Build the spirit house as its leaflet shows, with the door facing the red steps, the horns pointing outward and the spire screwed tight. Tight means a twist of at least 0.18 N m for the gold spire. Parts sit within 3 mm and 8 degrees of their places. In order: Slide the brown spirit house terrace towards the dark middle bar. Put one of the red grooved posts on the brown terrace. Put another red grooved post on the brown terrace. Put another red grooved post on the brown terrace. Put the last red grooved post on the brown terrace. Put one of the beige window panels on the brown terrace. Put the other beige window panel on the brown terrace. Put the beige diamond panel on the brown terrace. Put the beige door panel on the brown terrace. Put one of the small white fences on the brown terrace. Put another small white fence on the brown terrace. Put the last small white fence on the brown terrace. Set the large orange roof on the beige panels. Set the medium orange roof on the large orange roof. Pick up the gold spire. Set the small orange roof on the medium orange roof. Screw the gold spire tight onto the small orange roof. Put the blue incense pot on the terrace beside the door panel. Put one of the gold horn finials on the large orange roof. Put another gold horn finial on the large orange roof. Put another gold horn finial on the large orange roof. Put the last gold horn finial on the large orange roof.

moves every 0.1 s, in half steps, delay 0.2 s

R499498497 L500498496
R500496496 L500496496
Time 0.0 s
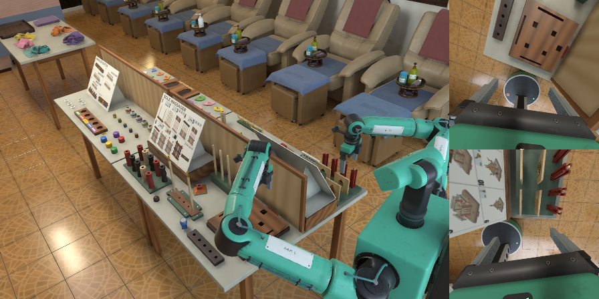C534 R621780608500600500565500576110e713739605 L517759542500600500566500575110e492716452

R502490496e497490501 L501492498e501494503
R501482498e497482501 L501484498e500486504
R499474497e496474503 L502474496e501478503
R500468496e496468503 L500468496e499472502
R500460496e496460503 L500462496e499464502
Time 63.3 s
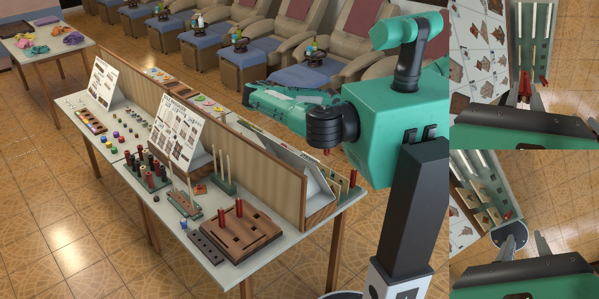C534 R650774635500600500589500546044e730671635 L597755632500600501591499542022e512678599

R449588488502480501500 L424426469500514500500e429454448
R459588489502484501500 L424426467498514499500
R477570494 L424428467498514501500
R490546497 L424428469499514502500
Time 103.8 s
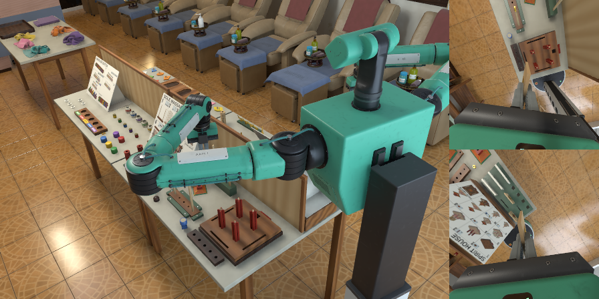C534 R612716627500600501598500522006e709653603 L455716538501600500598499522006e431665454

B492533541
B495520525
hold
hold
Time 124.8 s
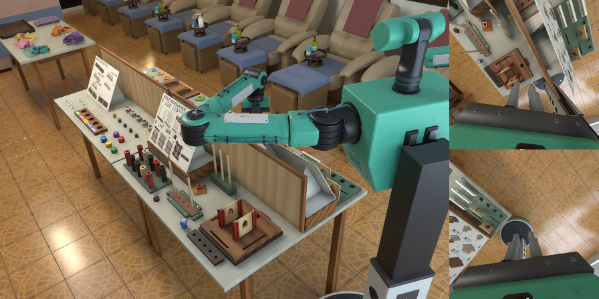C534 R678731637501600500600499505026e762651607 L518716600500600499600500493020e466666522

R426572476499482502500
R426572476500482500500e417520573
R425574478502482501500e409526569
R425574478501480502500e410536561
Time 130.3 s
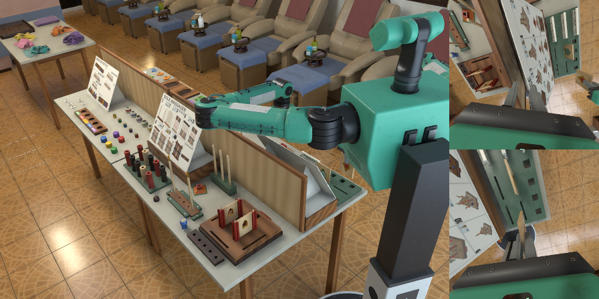C534 R628782623499600500589501546005e705677641 L550739618500600499598501520026e477674561

R575424520500518500500 L574564540502484501500
R575422520501518498500 L573568538502484499500
R575422520499518498500 L571572537502484499500e560544561
R575422520498518499500 L567574536502484501500e565544558
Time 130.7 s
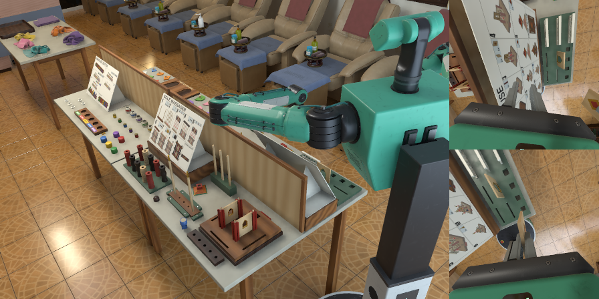C534 R644766628499600500594501533005e725665635 L566753627500600499595501532026e489683577

R574422519500518500500 L567572536500486500500e567546553
R574422519501518498500 L567572536501486498500e570548547
R574422519501518498500 L567572536502484499500
R571422521500518500500 L565572536502484501500
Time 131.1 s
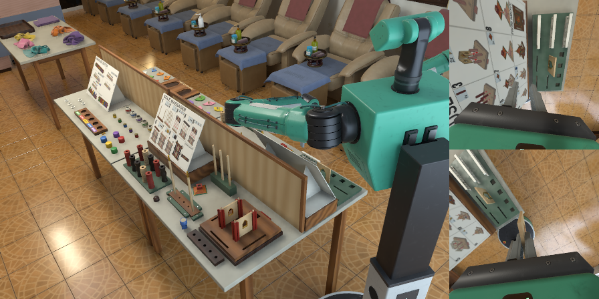C534 R660750633499600500598501520005e745656623 L581770636500600498590501543026e503693589

R571422521500518500500e565476434 L565574536502484501500
R574422519501518498500 L565574538502484501500
R574422519499518498500 L561576537502486499500
R571424521498518499500 L552580530502488499500e580546517
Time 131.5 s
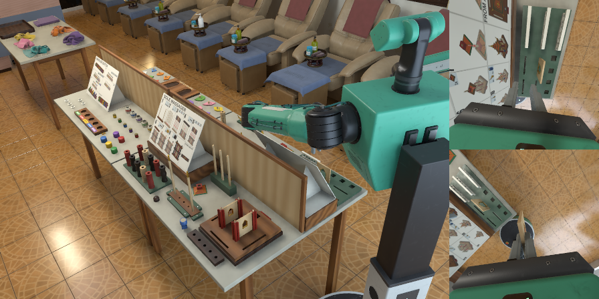C534 R676733637499600500600501507005e761651608 L596786644500600499585501553026e520704596

R565428519500518500500 L541582523502488501500
R550442513501514498500 L523568514
R533460509501510498500 L507548504
R514478504 L496524501
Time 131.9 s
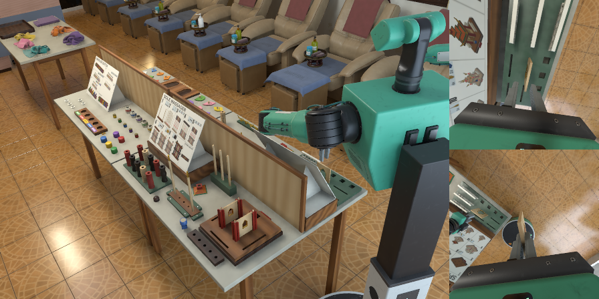C534 R691718642499600500600501494005e771652595 L606803650500600499580501560026e535713598

L494508498
hold
hold
R501498496
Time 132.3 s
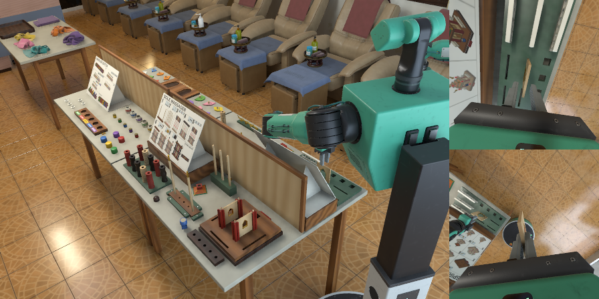C534 R692716643499600500600501493005e772652594 L605806650500600499580501560026e536715597

hold
R497498495 L497498497
R495498495 L494498498
hold
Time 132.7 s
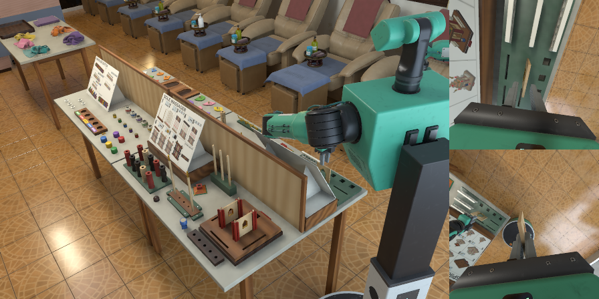C534 R692716642499600500600501493005e772653594 L605806650500600499580501560026e536715597

R497496497
hold
hold
L504510501501500498500
L505524503502502499500
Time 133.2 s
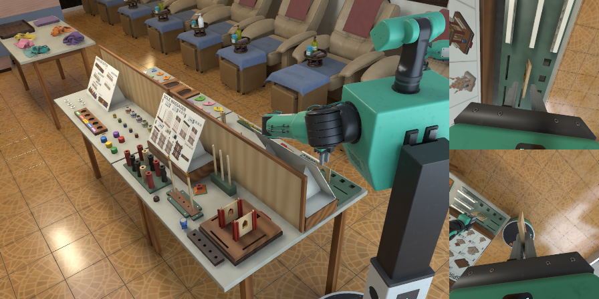C534 R692716642499600500600501493005e772653594 L605806650500600499580501560026e536715597

L504538501
L502544499
L499542498
L497532497e519512499
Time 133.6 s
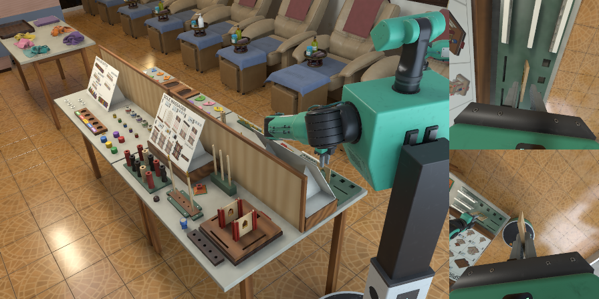C534 R692716642499600500600501493005e772653594 L606812651500600500581500559026e540719596

L499516498
hold
L499498498
L497498497500500500474
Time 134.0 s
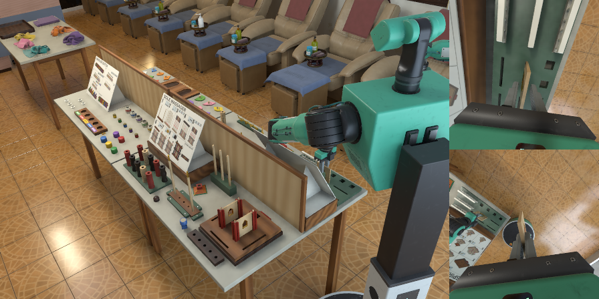C534 R692716642499600500600501493005e772653594 L606818651500600500581500559026e542721596

hold
L499498498
hold
hold
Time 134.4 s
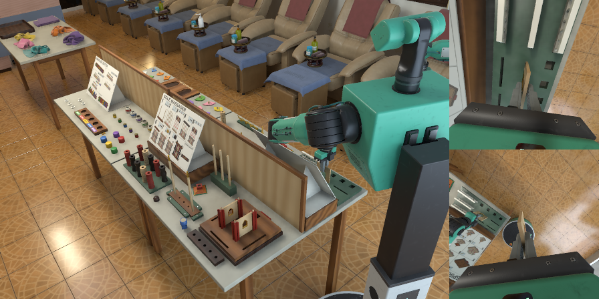C534 R692716642499600500600501493005e772653594 L606818651500600500581500559005e542721596

hold
Re497490505 L499472498e498484501
L497444497e482468506
R497498495 L491416496e464456511
L483402487498502499500e448452509
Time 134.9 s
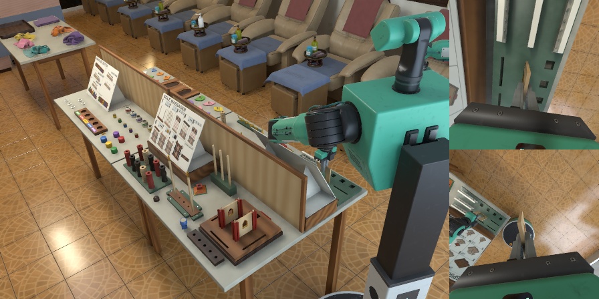C534 R692716643499600500600501493005e771651594 L606814651500600500581500559006e540717597

L466394481500506500500e434444506
L452400471500512500500e425444495
L443404466498514499500e421446487
L439404465498514499500e422446482
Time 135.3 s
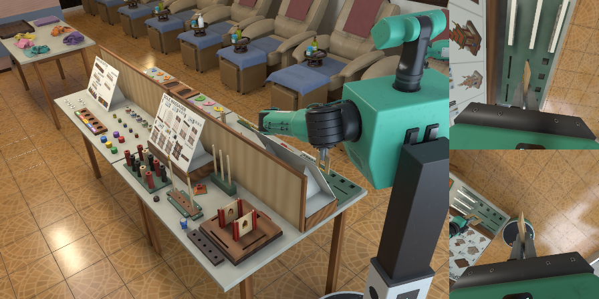C534 R692716642499600500600501493005e771651594 L601794648500600501583499556006e526706597

L439404465498514499500e427446479
L439404463498512499500e432444476
L439406463499512502500e435444473
L441406466500514500500e436446467
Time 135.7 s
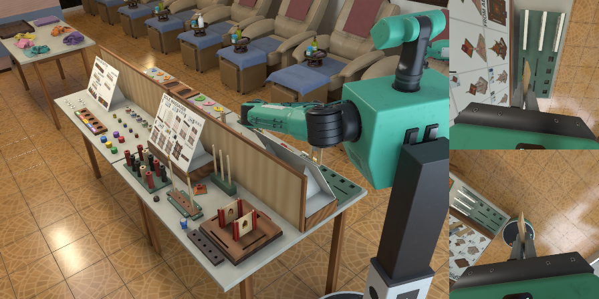C534 R692716642499600500600501493005e772652594 L587772641501600501588499547006e509694592

L439406465498514499500e439446463
L437406465498512499500e442446460
L439406463500512500500e447450457
L439406463499514502500e448452453
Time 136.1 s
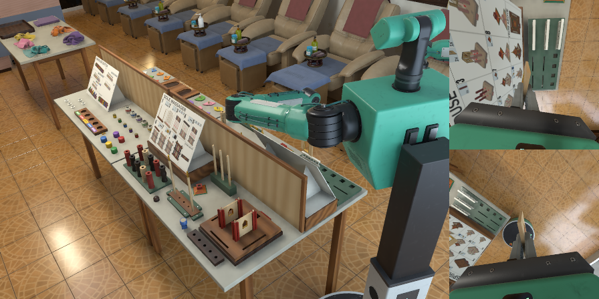C534 R692716642499600500600501493005e772652594 L576754634501600501592499539006e496682584

L437408463498514501500e453448452
L435410462498514499500
L428420458498516499500
L417432453500518500500
